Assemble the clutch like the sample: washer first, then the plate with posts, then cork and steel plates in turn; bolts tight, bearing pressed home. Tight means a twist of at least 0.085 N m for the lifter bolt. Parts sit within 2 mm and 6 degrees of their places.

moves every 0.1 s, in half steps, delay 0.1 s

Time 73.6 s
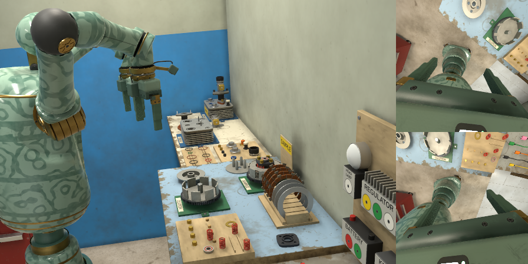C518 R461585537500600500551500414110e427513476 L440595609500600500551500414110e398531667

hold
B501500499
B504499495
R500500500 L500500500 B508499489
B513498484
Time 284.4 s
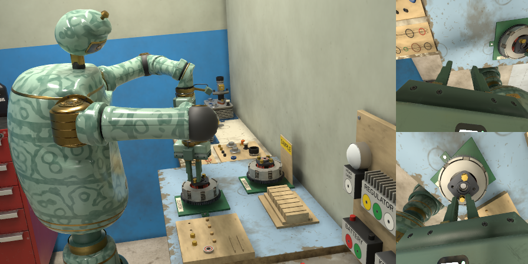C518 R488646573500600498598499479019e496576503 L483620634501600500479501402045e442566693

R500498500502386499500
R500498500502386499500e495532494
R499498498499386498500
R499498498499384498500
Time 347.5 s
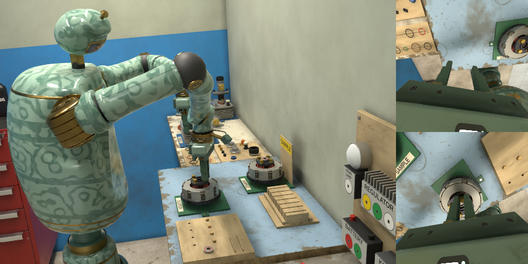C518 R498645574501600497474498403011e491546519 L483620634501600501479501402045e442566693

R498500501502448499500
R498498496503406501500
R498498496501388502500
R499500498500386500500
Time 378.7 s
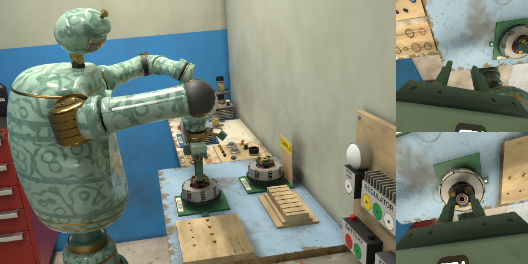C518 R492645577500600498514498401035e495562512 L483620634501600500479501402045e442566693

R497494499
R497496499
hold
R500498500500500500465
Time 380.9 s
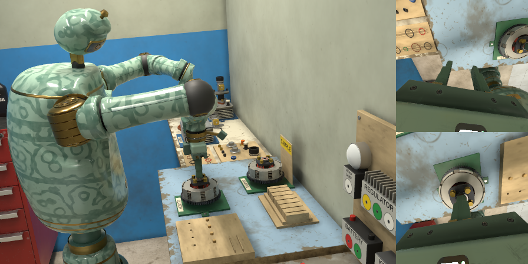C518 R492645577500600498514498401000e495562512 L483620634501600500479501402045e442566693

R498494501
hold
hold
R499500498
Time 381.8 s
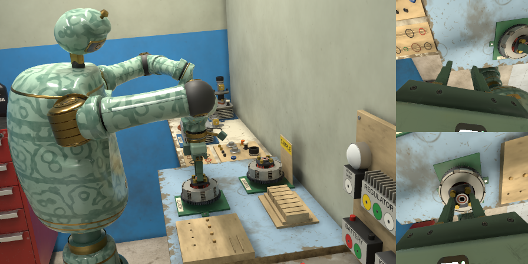C518 R492646577500600498514498401035e495562512 L483620634501600500479501402045e442566693

R499500498500500500483
hold
hold
hold
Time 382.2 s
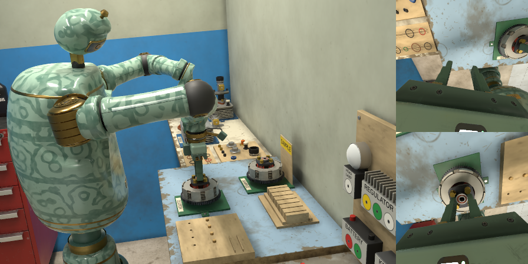C518 R492646577500600498514498401026e495562512 L483620634501600500479501402045e442566693

hold
R500498500
R500496500
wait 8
R498498501
hold
R500500500500500500510
R500500500500500500509
R497500499
hold
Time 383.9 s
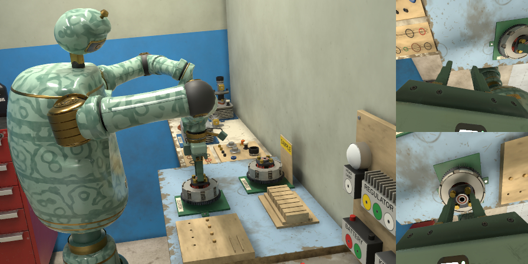C518 R493646577500600498514498401036e495562513 L483620634501600500479501402045e442566693

R499496498
R500482500
R500466496
R501450479
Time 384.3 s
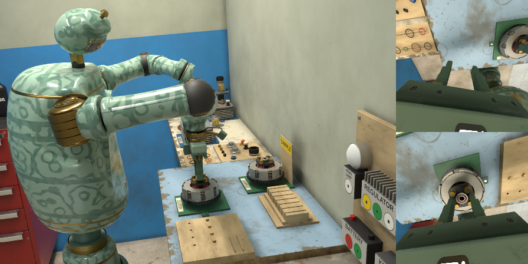C518 R492645577500600498514498401035e495561512 L483620634501600500479501402045e442566693

R507438459
R509436433
R511438414500500500510
R512444407
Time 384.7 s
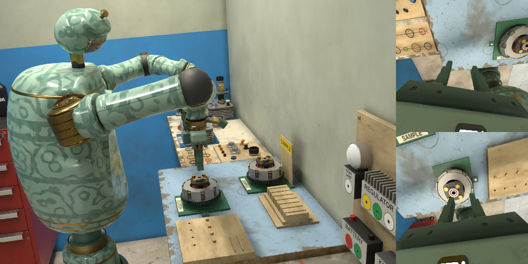C518 R493634571500600498514498401035e494552502 L483620634501600500479500402045e442566693

R511450410
R508464429
R505478451
R505490469497500499500
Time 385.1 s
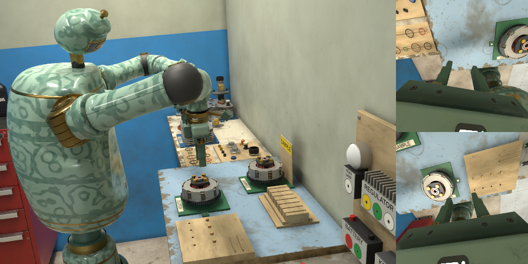C518 R495622551500600499514499401045e488546482 L483620634501600500479501402045e442566693

R502496481
R500498491
hold
hold
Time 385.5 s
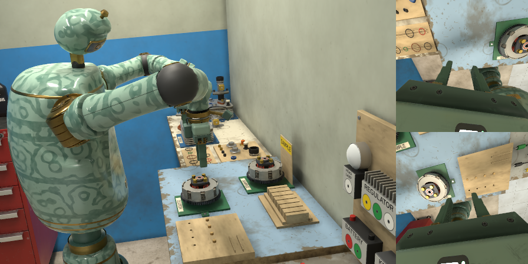C518 R496620546501600498514498401045e486546478 L483620634501600500479501402045e442566693

hold
hold
hold
hold
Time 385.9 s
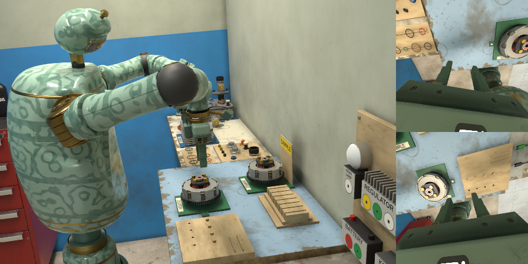C518 R496620546501600498514498401045e486546478 L483620634501600500479501402045e442566693

hold
hold
hold
hold
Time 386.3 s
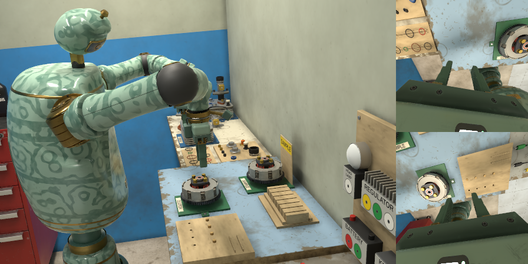C518 R496620546501600498514498401045e486546478 L483620634501600500479501402045e442566693

done
